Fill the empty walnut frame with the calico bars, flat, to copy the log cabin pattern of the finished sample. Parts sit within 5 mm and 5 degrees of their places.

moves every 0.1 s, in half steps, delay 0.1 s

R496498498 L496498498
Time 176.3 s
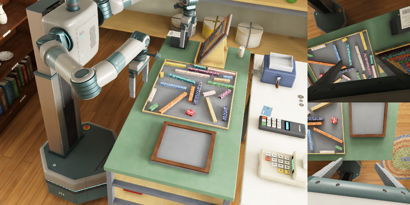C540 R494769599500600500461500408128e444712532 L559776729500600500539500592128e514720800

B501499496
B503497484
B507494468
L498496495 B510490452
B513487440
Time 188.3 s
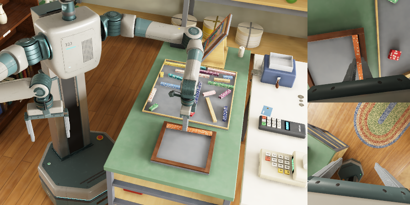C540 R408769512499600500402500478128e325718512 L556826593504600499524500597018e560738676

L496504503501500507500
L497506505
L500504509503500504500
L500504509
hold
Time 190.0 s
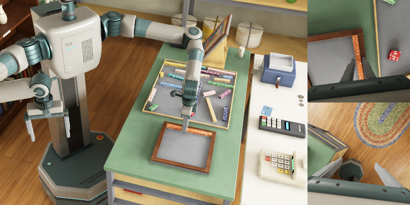C540 R408769512499600500402500478128e325718512 L556827594500600500524500597029e560739676

L521448515499496502500
L537444525500486500500
L555446537500474500497
L566454547500462500500
L572462552500456500500
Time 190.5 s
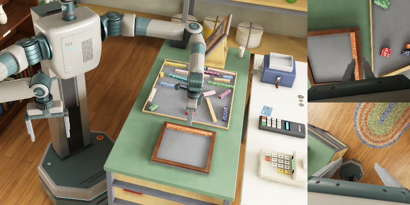C540 R408769512500600500402500478128e325718512 L562817598500600500516500599026e561734681

L574470558500452500500
L572478566500452500500
L569484571500450500500
R499498502 L567490576500450500500e499492560
L560494580501450498500
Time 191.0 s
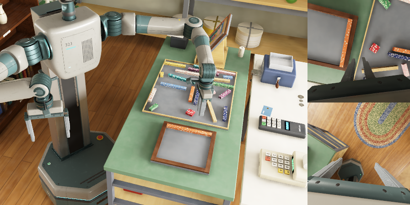C540 R408769512500600500402500478128e325718512 L577812610500600500483500598026e562732692

L553496585501452498500
L545496588501452498500
L536498592500450500500
L527498597500450500500
L517498599500450500500
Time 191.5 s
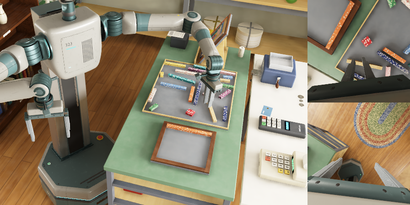C540 R408769512499600500402500478128e325719512 L587811627500600500450500586026e560731706

L510498599500452500500
L501500599500452500500
L494502600500450500500
L485506600500450500500
L477512598500450500500
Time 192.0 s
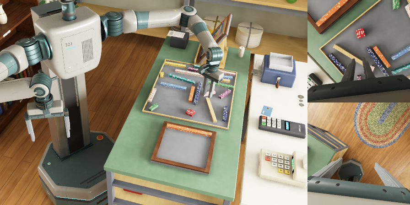C540 R408768512499600500402500478128e325719512 L588812647500600500423500564026e556732724

L472518596502452501500
L467524591502452501500
L467530582502454501500
L468538571500458500500
L474542556500468500500
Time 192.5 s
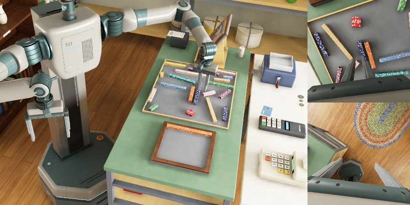C540 R408768512499600500402500478128e325719512 L583816666500600500406500535026e548732741

L481540537500480500500
L489532521
hold
hold
hold
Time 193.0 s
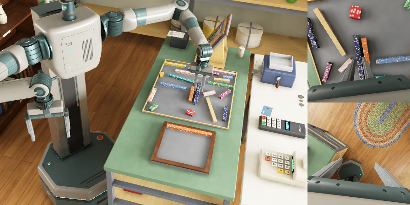C540 R408769512499600500402499478128e325719512 L580823672500600500403500524026e545733746

L497498501
hold
L498500499
L497514496
L497528496
L497534496
L498530499
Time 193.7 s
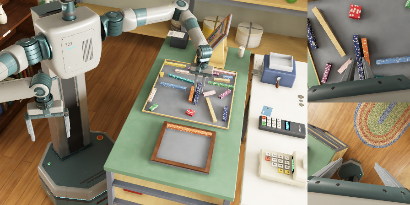C540 R408768512499600500402500478128e325719512 L580825671500600500403500524026e545734746

L497520501
hold
hold
hold
L498498499500500500474
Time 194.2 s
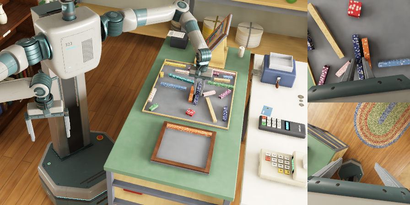C540 R408768512499600500402499478128e325719512 L579830671500600500403500524026e546734745

hold
hold
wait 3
L499482502
L498464499
L497442487e503486499
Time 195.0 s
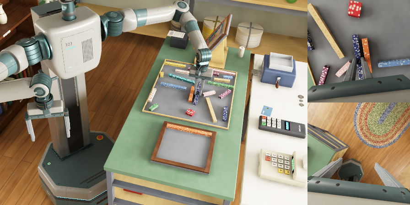C540 R408769512499600500402499478128e325719512 L579830671500600500403500524018e546734744

L495430470e509486487
L491426439e523488460
L486432408e535492435
L480444380500502500500e546492409
L476456367e548494392
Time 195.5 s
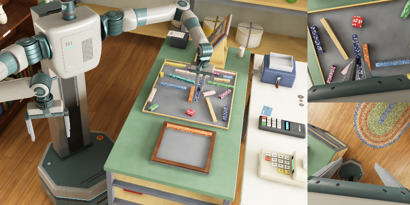C540 R408768512499600500402499478128e325718512 L579817663500600500403500524018e548732741

L468472360e547496380
L462482359e543496376
L455492358
L451494358497500501500
L443496361
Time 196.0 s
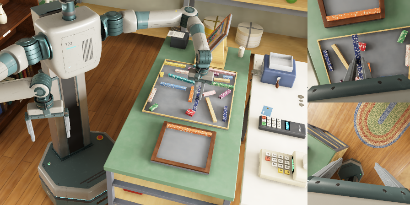C540 R408769512499600500402499478128e325718512 L573812635500600501403500524018e558731718

L437498363
L430498368e512500367
L425498370498500499500
L420498374
L415496376
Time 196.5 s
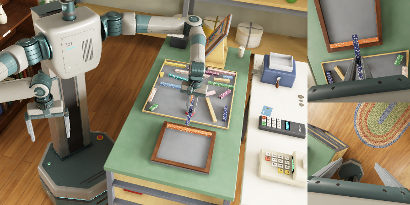C540 R408769512499600500402499478128e325719512 L561812607499600500403499524018e562731692

L408500381
L404504384
L401512391497500501500
L400522397e468514378
L407534410
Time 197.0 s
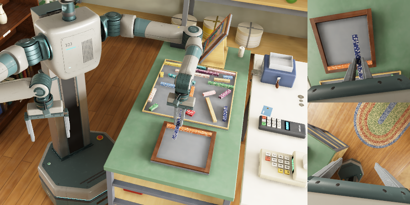C540 R408769512499600500402499478128e325719512 L543812582500600500403500524018e559733666

L416544423
L438550446
L458548468
L479534485
hold
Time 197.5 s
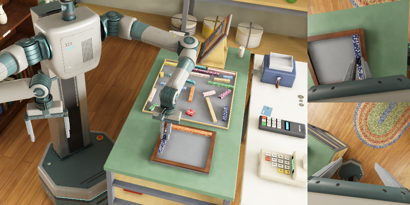C540 R408769511500600500402500478128e325718512 L528821567499600499403500524018e553738648

L497504501
hold
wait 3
L500498504
hold
hold
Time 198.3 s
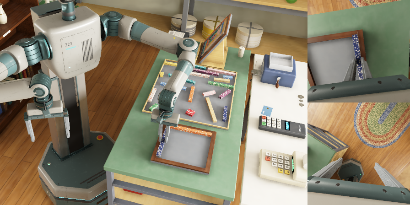C540 R408769512500600500402500478128e325718512 L527823566499600499403500524018e553739647

L501498503
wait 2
L501504503
L504508502498500499500
L504510506
L504506509
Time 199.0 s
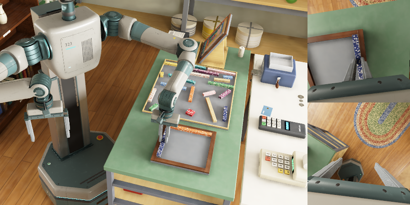C540 R408769512500600500402500478128e325718512 L527824566499600498403500524018e553740647

L502504510501500498500
L501504507503500499500
L501508503
L501510503503500499500
L498510504
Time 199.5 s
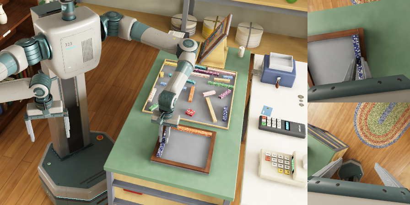C540 R408769511500600500402500478128e325718512 L528826567500600499403500524018e553740647

L494508504
hold
L495502504
hold
hold
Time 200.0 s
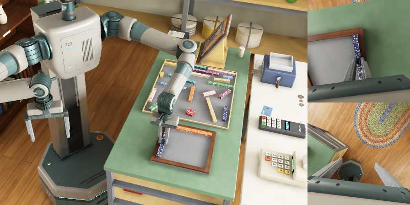C540 R408769512500600500402500478128e325718512 L527827567501600500403501525018e552741647

L498500504499500502511
hold
hold
L499498502500500500500
L499492502
L499484502
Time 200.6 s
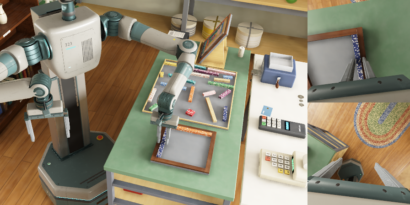C540 R408769512500600500402500478128e325718512 L527828567500600500403500525029e552741647

L505466507
L516448517
L535434538500496500500
L556432562500488500500
L574440585500478500500
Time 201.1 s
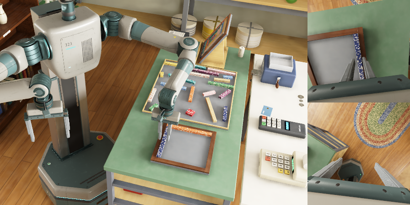C540 R408769511500600500402500478128e325718512 L529821569500600500403500524029e554738650

L587454603500468500500
L590470613500462500500e531478616
L590482618500460500500
L588490623500458500500
L584496626502458501500
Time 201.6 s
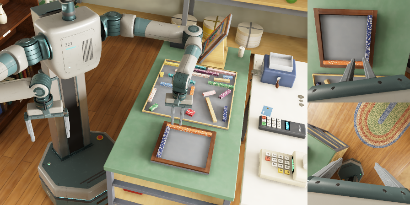C540 R408769512500600500402500478128e325718512 L545812589501600499400501504029e560732672

L581496628502458501500
L575498630502458501500
L572498633500458500500e493498629
L565498636500458500500e487494628
L562498639500458500500e480492627
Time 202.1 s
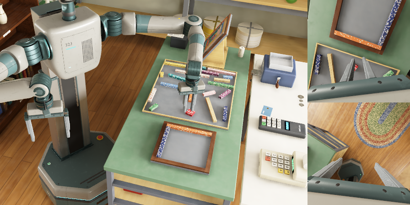C540 R408769512500600500402500478128e325718512 L561811614500600500403500474029e561732699

L556500641500458500500
L552498641501458498500
L546498643503458499500
L541498644503458499500
L536498646502460501500
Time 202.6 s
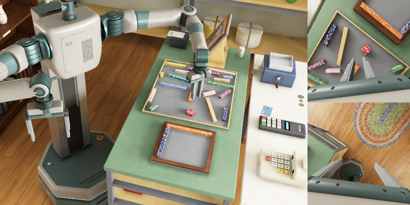C540 R408769512499600500402500478128e325718512 L573811643500600500415500447029e555731726

L530498648500460500500
L525498650500458500500
L518498650500458500500
L513498650500458500500
L510498649500458500500
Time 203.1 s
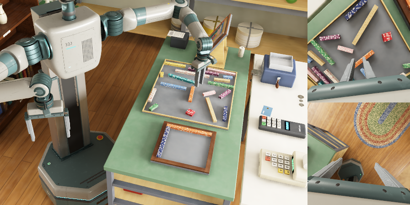C540 R408768512499600500402500478128e325718512 L579812673500600500434500425029e543731750

L505502649503458499500
Re503498499 L500508650503458499500e422500584
L495518650503458499500e420502578
L492528639500460500500e424502569
L488540624500464500500e434500554
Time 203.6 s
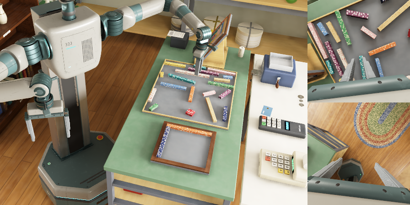C540 R408769512499600500402499478128e325718512 L580813703500600500459500409029e527730768

L488548599500474500500e452500536
L492550568e471502521
L493542539
L497526519
hold
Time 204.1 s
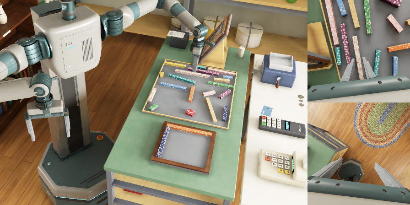C540 R408768512499600500402500478128e325718512 L578822722500600500475500403029e517731776

hold
hold
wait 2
L496496498
hold
hold
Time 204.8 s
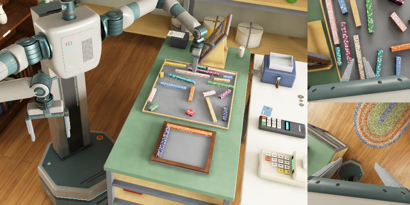C540 R408768512499600500402499478128e325718512 L578824723500600500475500403029e517731777

L496498498500498500500
hold
L498498499
hold
L497500501
L498514499
L497528496
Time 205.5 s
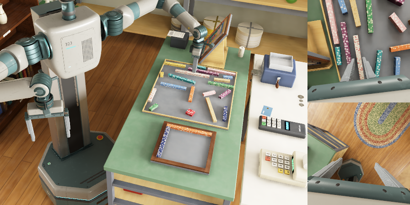C540 R408768512499600500402499478128e325718512 L578824722500600500476500403029e517731776

L499534497
L498530499
L497520501
hold
hold
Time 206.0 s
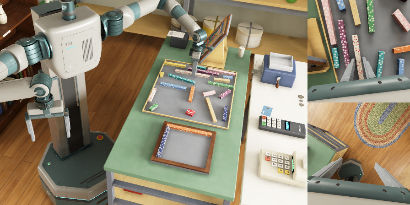C540 R408769512499600500402499478128e325718512 L578829722500600500476500403029e519731775

hold
L498498499500500500471
hold
hold
hold
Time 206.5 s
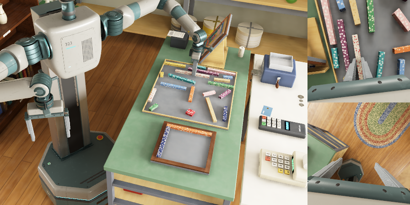C540 R408768512499600500402499478128e325718512 L578830722500600500476500403018e519730775

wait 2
L497482501
L498464499
L501442489
L506430471
L512426441e524506479
L518430411
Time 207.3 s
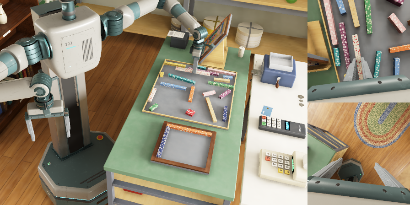C540 R408768512499600500402499478128e325718512 L578823720500600500476500403018e518730775

L525444385
L527456368
L524472360
L520484355
L515492355
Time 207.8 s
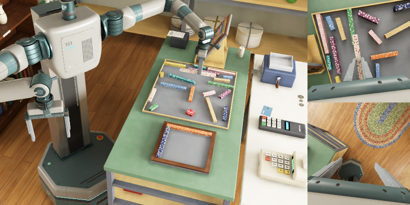C540 R408769512499600500402499478128e325718512 L583812698500600500476500403018e531731764

L513496354
L510496352
L508496352499500497500
Re503500499 L502498351e563498380
L498498353
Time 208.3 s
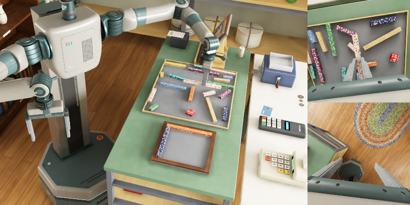C540 R408768512499600500402499478128e325718512 L587811669500600500476500403018e547731743

L494496353
L491496354
L486496351
L483498352
L478498354
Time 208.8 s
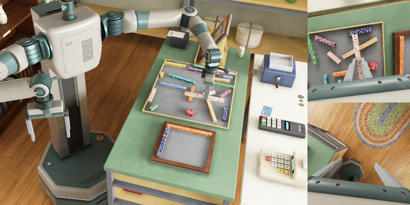C540 R408769512499600500402499478128e325718512 L587811639500600501476501403018e558731718

L475498355e517498365
L470498357
L466496355
L462496358
L458496358
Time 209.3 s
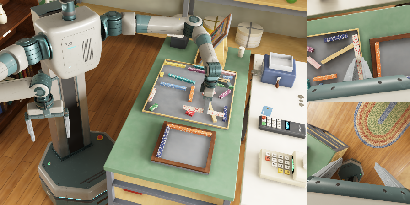C540 R408769512499600500402499478128e325718512 L582812609500600501476501403018e562731691

L454498360498502499500
L452498361
L448498364
L444498364
L440500366499500497500
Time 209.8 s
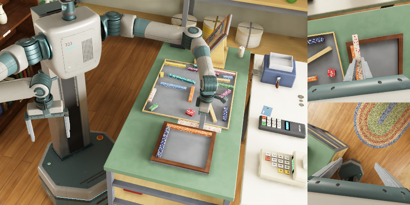C540 R408769512499600500402499478128e325718512 L574811580500600500475501403018e558733663

L437504367
L436512371
L434522374
L436534387
L443542404
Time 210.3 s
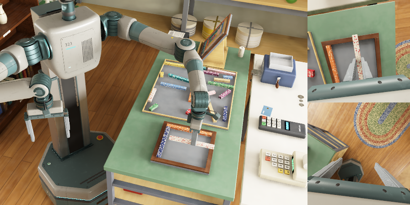C540 R408769512499600500402500478128e325718512 L562813552501600501475501403018e547735636

L458548432
L474546458
L488534480
hold
L497504501498500499500
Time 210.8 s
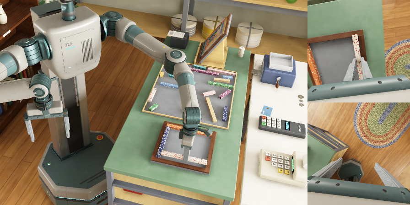C540 R408769511500600500402500478128e325718512 L554823538501600501475501403018e536741621

hold
L500498504
hold
hold
hold
L501498507
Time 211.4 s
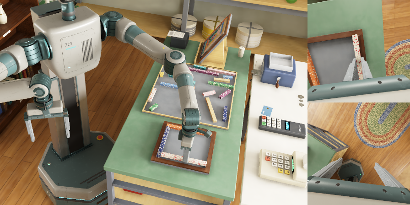C540 R408769512500600500402500478128e325718512 L554823537502600500475500403018e536742620

hold
hold
hold
hold
L500506504
L500512504
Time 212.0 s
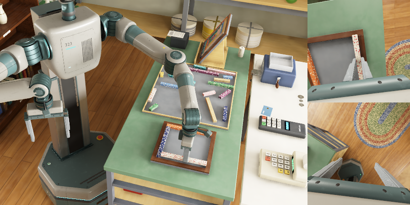C540 R408769512500600500402500478128e325718512 L554823538502600500475500403018e536742621

L496514507
L493510505
L493506505
L495504504499500502500
L497506505500500504500
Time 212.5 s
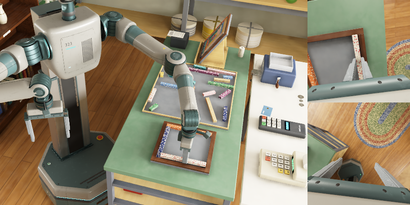C540 R408769512500600500402500478128e325718512 L553826538502600500475500403018e536743621

L498510504
L497510501
L497506496
hold
L496498498
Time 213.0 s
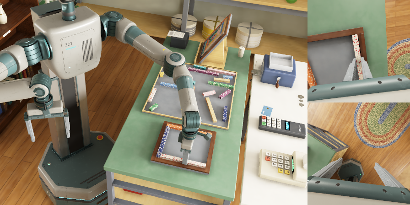C540 R408769512500600500402500478128e325718512 L553828538500600500475500403018e536744621

hold
hold
L498498504500500500511
hold
hold
L501496503
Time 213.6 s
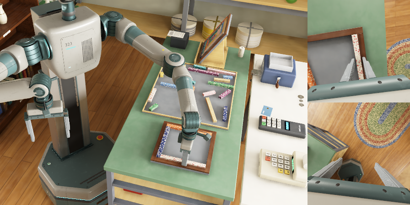C540 R408769512500600500402500478128e325718512 L553828537500600500475500403029e535744620

hold
L501488503
L500476504
L501456516
L502440532
